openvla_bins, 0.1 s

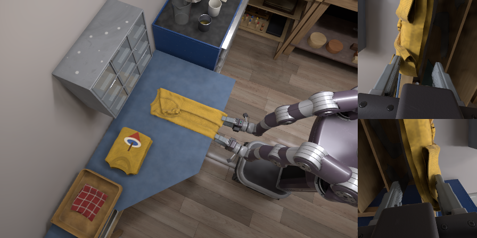R 287 9 1290, -94 -27 20, -9 -37 -93, 58. L 237 121 1252, -86 -44 27, 10 37 92, 56. Base. Camera 1957, 0 -33 -94

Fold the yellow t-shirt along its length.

128 127 126 128 128 128 158 128 127 127 128 127 128 161 128 128 128
